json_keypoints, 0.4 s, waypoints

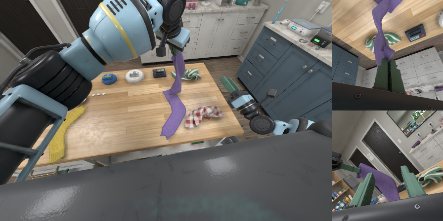R 477 -327 1053, 93 29 23, 37 -79 -49, 50. L 607 -130 1124, 46 -25 -85, 68 71 16, 3. Base. Head -10 55. Camera 141 -12 1380, 57 -10 -82, -17 -99 0
{"right": {"points": [365.2, -361.9, 1024.8, 464.0, -299.8, 1069.6, 489.5, -355.1, 1035.5]}, "left": {"points": [551.0, -99.7, 1226.4, 614.4, -121.3, 1126.2, 598.7, -137.7, 1122.4]}, "base": [0.0, 0.0, 0.000], "head": [-0.172, 0.958]}

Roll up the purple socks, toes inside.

{"left": {"points": [520.9, -100.1, 1199.6, 579.1, -122.2, 1096.5, 562.7, -134.9, 1092.1]}}
